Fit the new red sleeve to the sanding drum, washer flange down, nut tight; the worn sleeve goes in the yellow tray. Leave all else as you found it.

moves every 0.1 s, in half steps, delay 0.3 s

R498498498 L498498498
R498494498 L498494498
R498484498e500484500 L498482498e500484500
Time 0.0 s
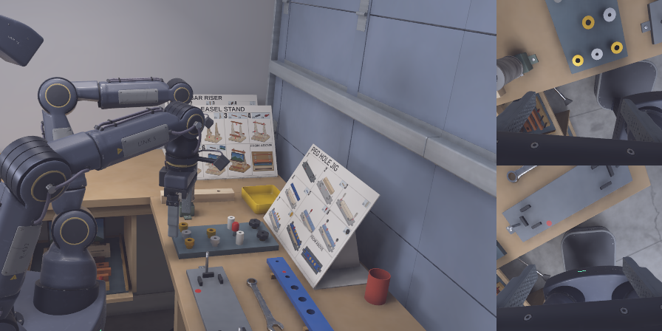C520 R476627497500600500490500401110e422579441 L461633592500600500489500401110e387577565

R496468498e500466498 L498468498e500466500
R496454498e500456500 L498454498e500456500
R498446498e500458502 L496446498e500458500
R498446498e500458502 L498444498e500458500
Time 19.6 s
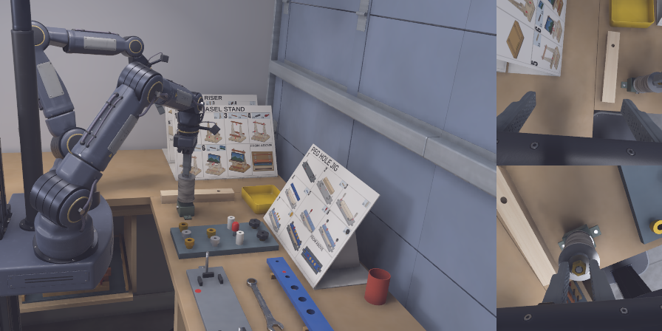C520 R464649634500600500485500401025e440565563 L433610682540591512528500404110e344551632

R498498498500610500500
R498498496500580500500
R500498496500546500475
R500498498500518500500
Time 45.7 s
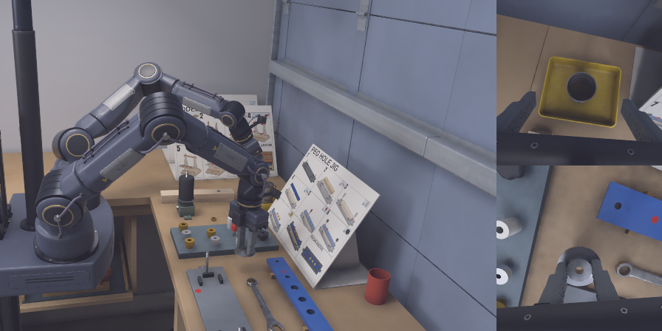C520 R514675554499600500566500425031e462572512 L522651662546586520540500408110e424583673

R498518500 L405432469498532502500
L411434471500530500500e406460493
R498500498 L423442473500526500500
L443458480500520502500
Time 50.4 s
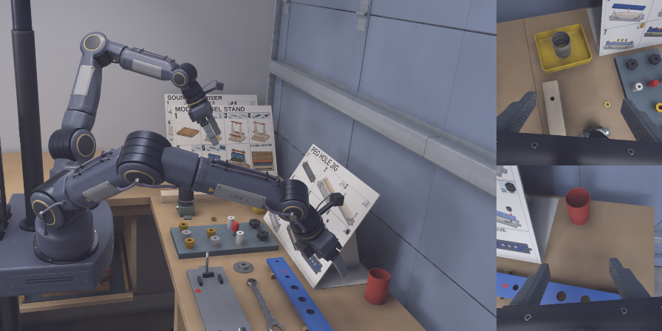C520 R565651507551580531552500414076e459585482 L486624650550587500500500400110e382561671

R493498484 B497496509
R491500480500504500500 B496496510
R489498480500506500500 B496495512
R491498478500506500500 B496494513
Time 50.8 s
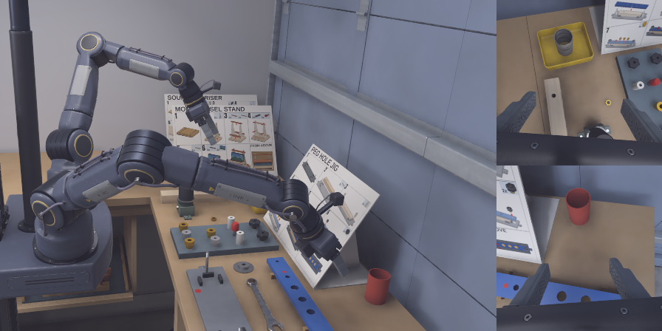C520 R565651507551580531552500414076e459584481 L484624651550587501502500400110e380561670

R491498476500506500500 B496494514
R489498474500506500500 B496493515
R489498474500506500500 B495493516
R489498472500506500500 B495492517
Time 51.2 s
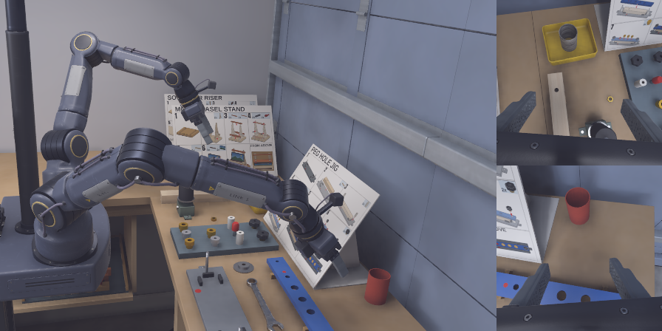C520 R565651507551580531552500414076e459583480 L480624652550587503505500400110e375561668

R487498468500508500500 B495492519
R487498466500508500500 B494492519
R487498468500508500500 B494492520
R485496467500508498500 B494491521
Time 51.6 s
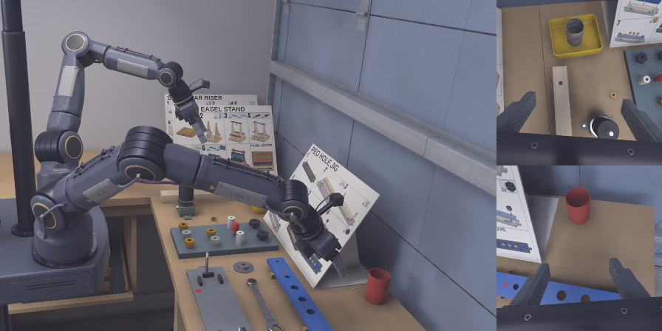C520 R565651507551580531552500414076e460582479 L475624654550587505510500401110e370561664

R485498465500508498500 B494490522
R485498463500510500500 B493490523
R485498461500510500500 B493490523
R485498461500510500500 B493490523
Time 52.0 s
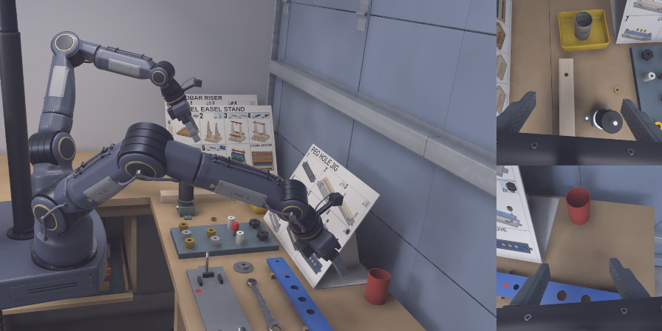C520 R565651507552580531552500414076e461580478 L468624655549587508516500401110e363561660

R485498461500508500500 B493489524
R485498461500508500500 B492489524
R485498461500510500500 B492489525
R482498459500510500500 B493489525
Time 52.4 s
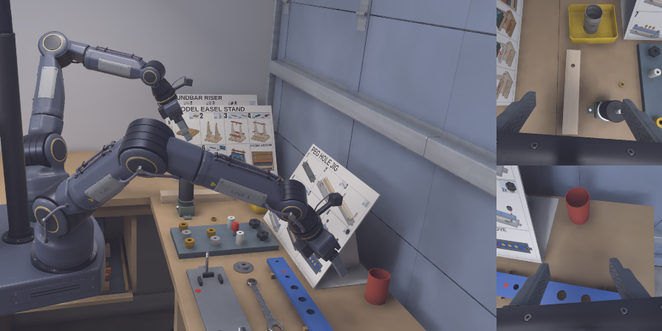C520 R564651507552580531551500414076e461577477 L460624657549587511523500403110e355561654

R482498459500510500500 B493489525
R484498459500510500500 B492489526
R482496459500510500500 B492489526
R482498457500510500500 B492488526
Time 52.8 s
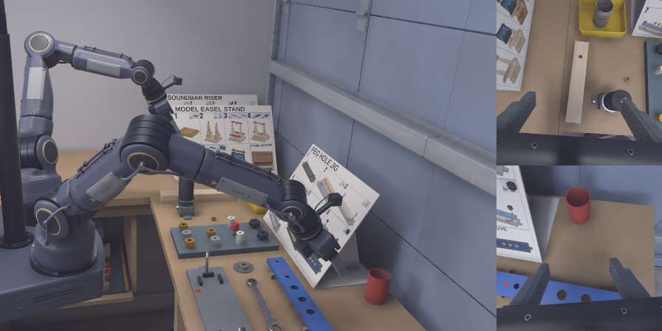C520 R564651507551580531552500415076e462575476 L452624657548587515530500405110e347561647

R484498457500510500500 B493488525
R484500459500510500500 B493489525
R483498461500510500500 B492489526
R483496461500510500500 L496498500 B492490524
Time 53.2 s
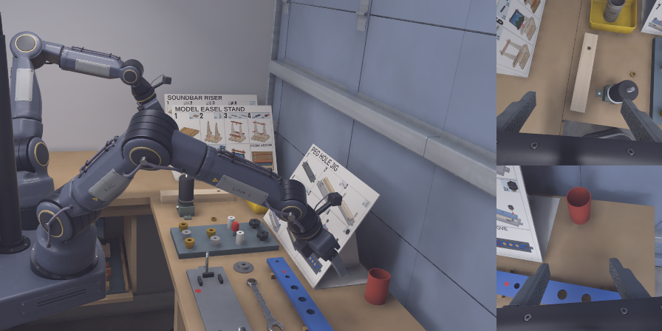C520 R564651507552580531552500415076e463573475 L443624657547587519537500407110e339561639

R482498459500510500500 B493490524
R485498461500510500500 B494490523
R485500465500510500500 B493489523
R487498462500510500500 B493490522
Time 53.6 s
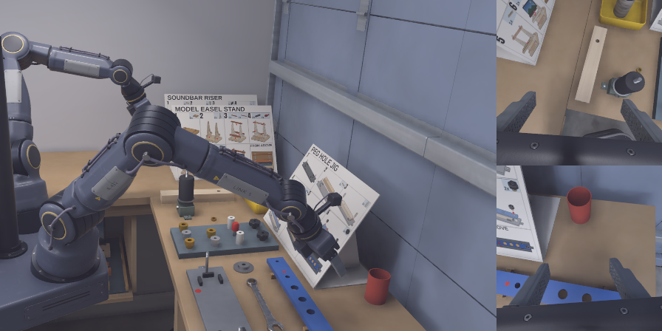C520 R564651507551580532552500414076e464570474 L434624657545587522544500410110e332561631

R485498463500508500500 B493490523
R487498464500508500500 B494491522
R487498466500508500500 B494491521
R487498466498508500500 B494492519
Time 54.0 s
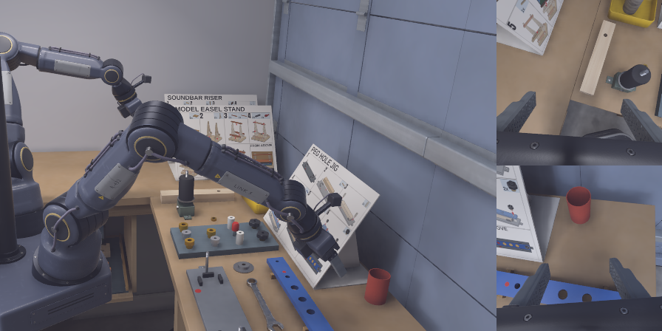C520 R564651507552580531552500414076e466568474 L426624656543587525551500414110e325561621

R487496468500508500500 B494492519
R487498470500508500500 B495492518
R489498472500506500500 B495492517
R491500474500506500500 B495493515
